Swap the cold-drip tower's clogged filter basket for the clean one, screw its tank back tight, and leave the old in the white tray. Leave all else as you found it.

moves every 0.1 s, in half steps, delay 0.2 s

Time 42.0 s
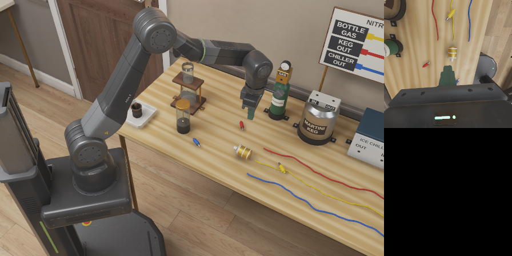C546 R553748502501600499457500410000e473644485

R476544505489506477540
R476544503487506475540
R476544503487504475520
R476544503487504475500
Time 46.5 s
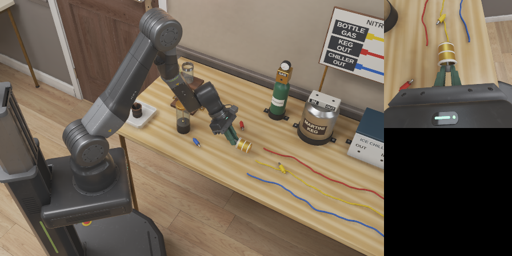C546 R541778505547583471448500415013e473651500

R471454540521504536500
R464454547525506541500
R458450552530506547500
R455444556533506552500
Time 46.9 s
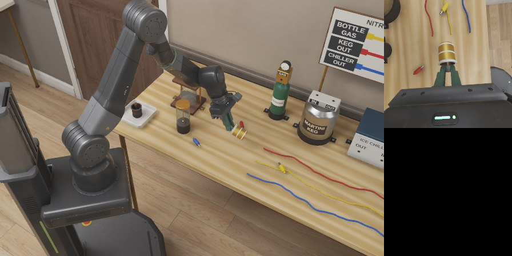C546 R535767514525595484446500416013e464643498

R453440560537506556500
R452438565540506557500
R454436564540508557500
R454434564539508555500
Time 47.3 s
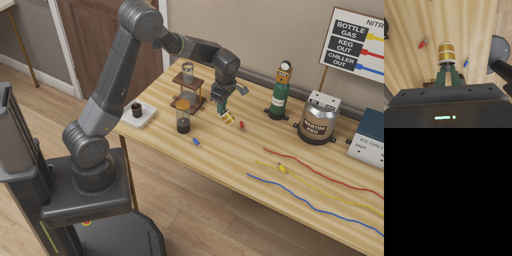C546 R525755527487599510442500418013e464642493

R454432564539506553500
R456432562537506552500
R458434562534504548500
R459438560527500537500
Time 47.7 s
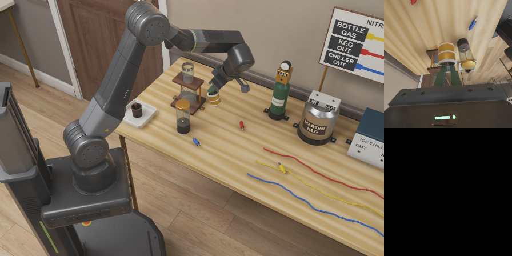C546 R515741542453580537439500421013e469644491

R459442558517496526500
R459444558510492513500
R461446555503488506500
R461450557500486502500
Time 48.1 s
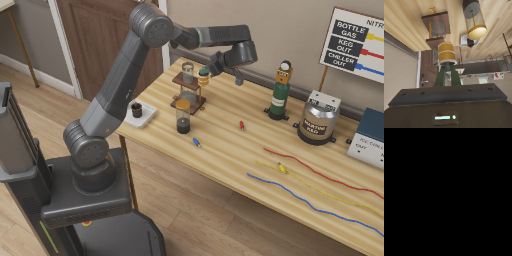C546 R507728555437563546441500419013e469645494

R461454559500486500500
R459460560500486500500
R461470557500486500500
R469492544500490500500
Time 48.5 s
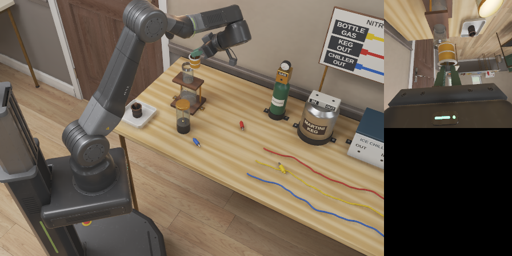C546 R499718568432563539450500413013e464645500

R481510529
R491512511502498500500
hold
R498500496500500500500
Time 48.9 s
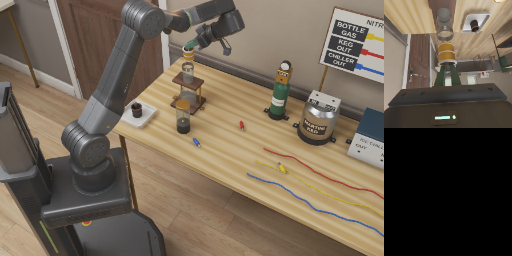C546 R494719576430562535455500411013e464647504

hold
R498500498
R496514499
R494530497
R494530497
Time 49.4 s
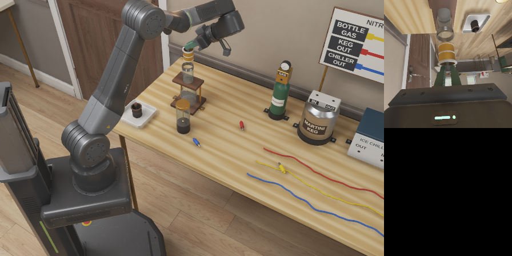C546 R494719576430562535455500411013e464647505

R496524499
R498520498
R499518496
R499510496
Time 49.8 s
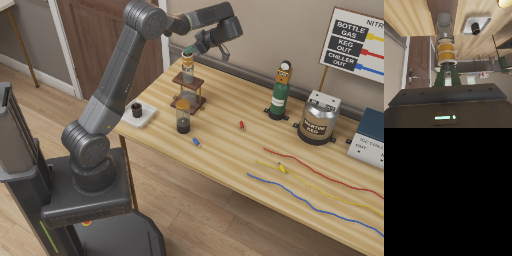C546 R493726576430562535455500411013e465648506

hold
hold
R498514498
R500532498
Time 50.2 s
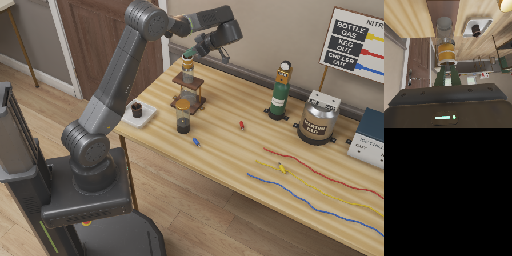C546 R494728576430562536455500411013e465649506

R500542498
R500540498
R498530498
R498520498500500500524
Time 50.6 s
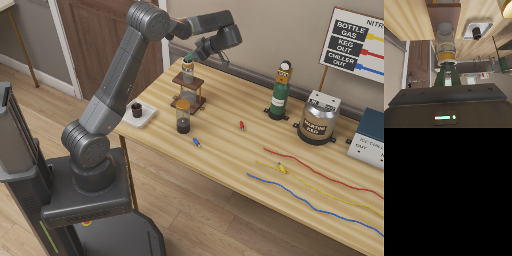C546 R494735576430562535455500411013e468652508

hold
hold
hold
hold
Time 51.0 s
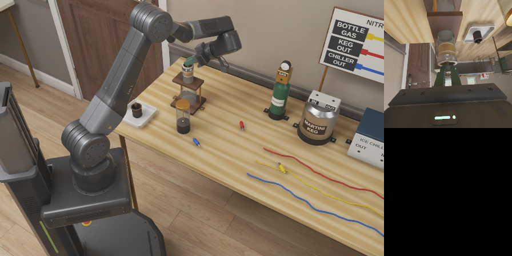C546 R494739576430562535455500411013e469653509

hold
R499496496500500498500
R499480496497500492500
R501460492492500481500
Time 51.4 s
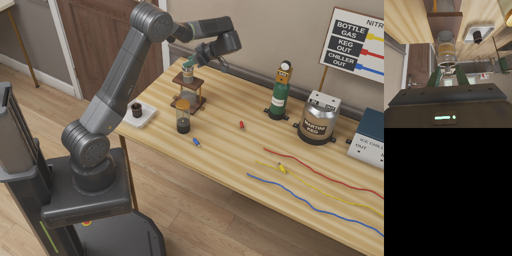C546 R494739576430563535455500411037e468653509

R500448472478500454500
R501450443467498432500
R495464416465480418500
R497488398469462417540
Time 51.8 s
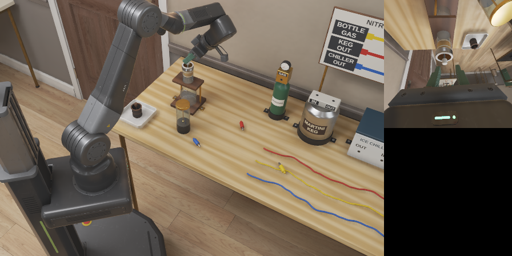C546 R494730570453585524455500411037e454641503

R495510396479450432540
R491528398488442453540
R486548409495438474540
R484564421499436490540
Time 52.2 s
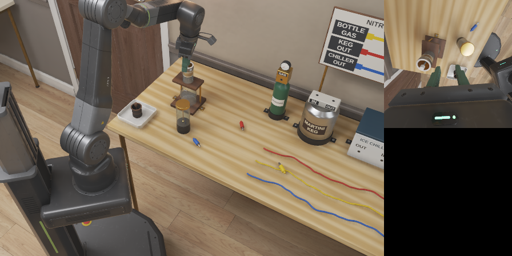C546 R493731549496600501488501401046e436630491

R486576439500436498500
R488580457500440500500
R493566477500444500500
R497546490500450500500
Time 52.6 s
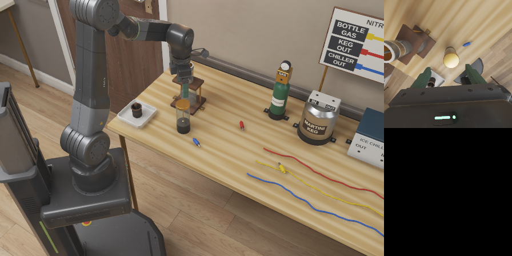C546 R490747536500600500535500406086e435629489

R499524496500470500500
R500506498500490500500
hold
hold
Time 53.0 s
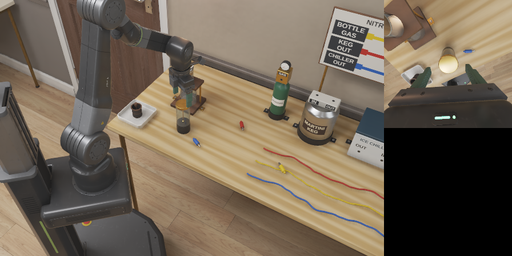C546 R490753535500600500556500417086e438631492

R500520498500500500500
R500546498500500500490
R500568498
R500576498
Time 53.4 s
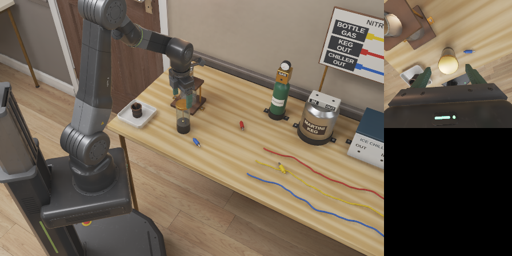C546 R489758535500600500556500417086e440632495

R500564498
R500544498
R500520498
hold
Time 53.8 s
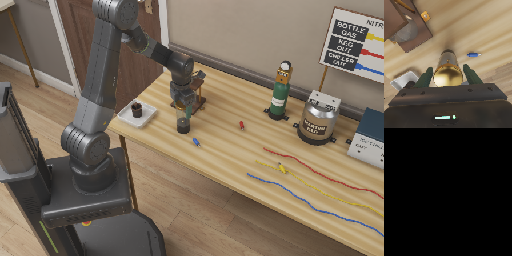C546 R490772535500600500556500417076e446638503

hold
R498498498500500500460
R498498498500500500460
R500498498500500500460
R500498498500500500460
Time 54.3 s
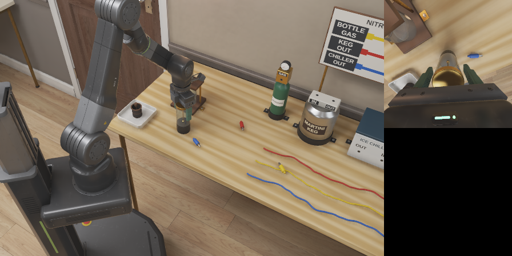C546 R489772535500600500556500417076e446638503

R500500500500500500460
R500500500500500500490
R500496498502500500490
R498478498502500500490
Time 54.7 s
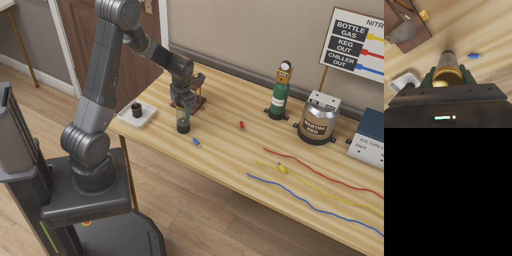C546 R490772535500600500556500417058e446638503

R498454498
R500426500500496500500
R500408502500494500500
R499398504500492500500
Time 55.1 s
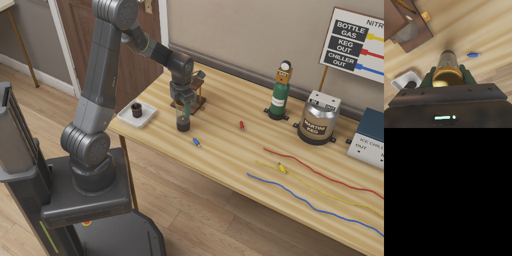C546 R490766535500600500556500417058e442634498

R499396510500490500500
R502396516500490500500
R503398520500490500500
R503400526500492500500
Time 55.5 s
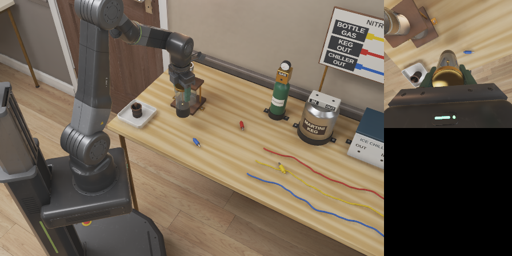C546 R490744537500600500562500421058e434628487

R504404534500492500500
R506408544500492500500
R507414556500492500500
R507426568500492500500
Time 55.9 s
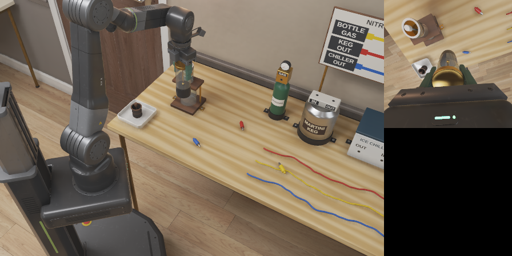C546 R491723544500600500567500425058e430627484

R508440578500492500500
R511460587500492500500
R512484591502492500500
R508514582502494500500
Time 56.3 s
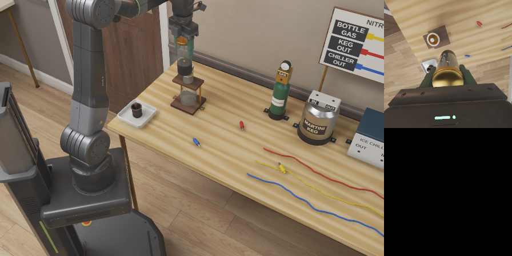C546 R493708559500600500571500430058e434630493

R506536560500496500500
R502544530
R501540508
R499522496502500500500
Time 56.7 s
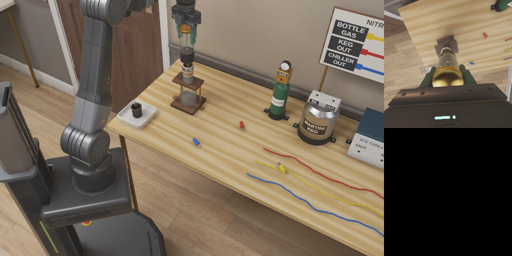C546 R495713575500600499574500433058e438636505

hold
hold
hold
R498502498500550500500
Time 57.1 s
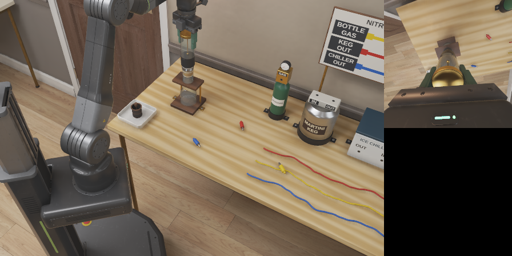C546 R495717575500600500574500433058e438636505

R498508498500600500500
R500510498500618500500
R500510498500618500500
R499510496500618498500
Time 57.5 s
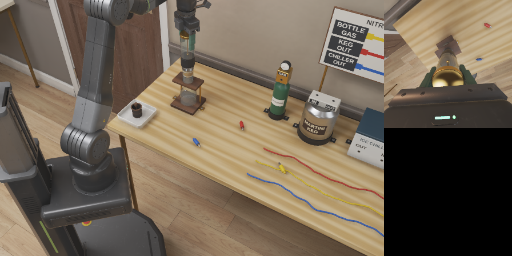C546 R495718576500600500535500406058e439637505

R498508496500620498500
R499504496500620500500
R499504496500620500500
R499504496500620500500
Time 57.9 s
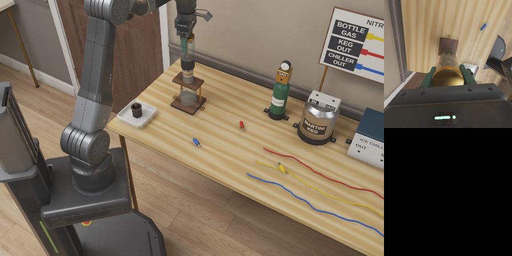C546 R495720576500600500449500414058e439637506

R499504496500618500500
R498504496500618500500
R497504494500620500500
R497504494500620500500
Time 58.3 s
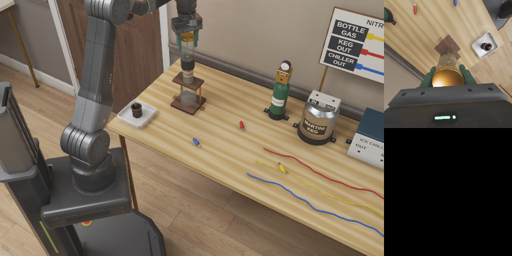C546 R495720576500600500401500485058e439637506

R497504494500620500500
R495504495500620500500
R495504495500620500500
R495504495500618500500
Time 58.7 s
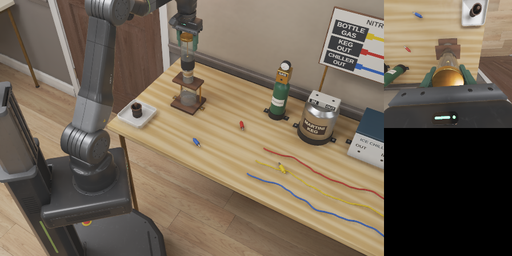C546 R495720576500600500426500568058e439637506

R496504497500618500500
R496504497500620500500
R496504497500620500500
R496504497500620500500
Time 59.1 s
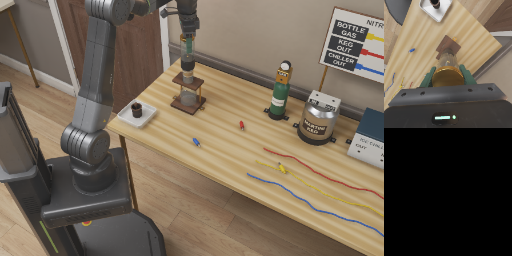C546 R495721576500600500506500600058e439637506

R496504499500618500500
R496504499500618500500
R496504499500620500500
R496504499500620500500
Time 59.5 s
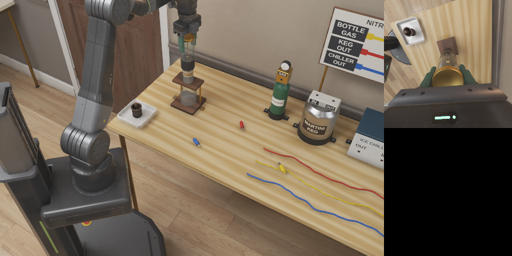C546 R495721575500600500581500558058e439637506

R496504499500610500500
R496504501500570500500
R498504500500526500500
hold
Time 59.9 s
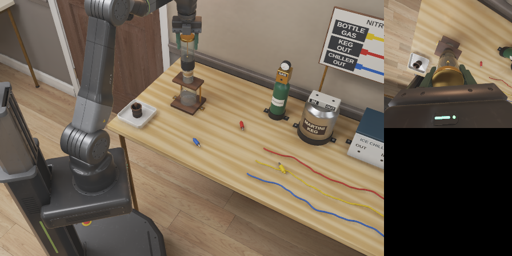C546 R495721575500600500598500480058e439637506

hold
R498504500500500500513
hold
hold
hold
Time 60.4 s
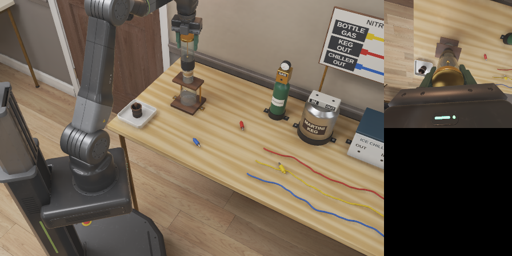C546 R495721575500600500597500474065e439637506

R498498496500472500500
R498498496500424500500
R499498496500392500500
R500498498500382500500
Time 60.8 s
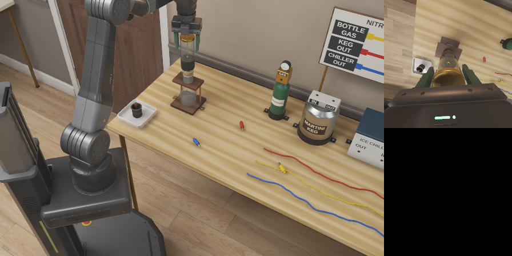C546 R495721576500600500600500500071e439637506

R500496498500380500500
R498496498500380500500
R498498496500380502500
R499498496500380502500
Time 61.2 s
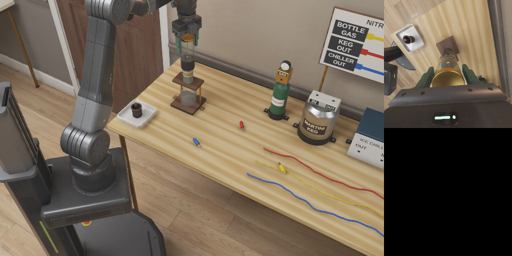C546 R495721576500600500563500578071e439637506

R500498498500380500500
R500498498500380500500
R498498498500380500500
R499498496500380500500
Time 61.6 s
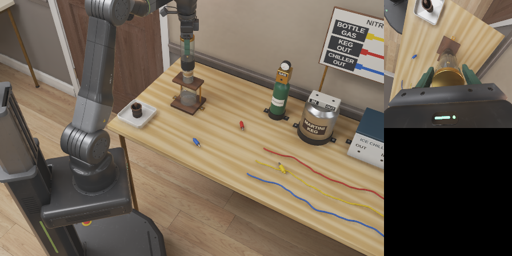C546 R495721576500600499479500598071e439637506

R498498496500380500500
R500498498500380500500
R500498498500380500500
R500498498500380500500
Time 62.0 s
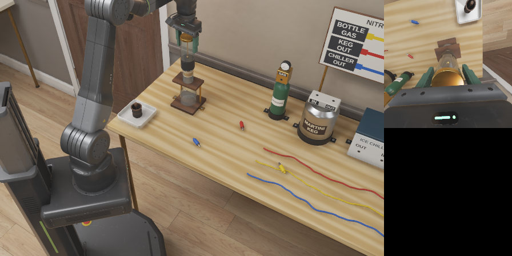C546 R495721576500600500410500544071e439637506

R498496498500380500500
R498496498500380500500
R498498496500380500500
R499498496500380500500
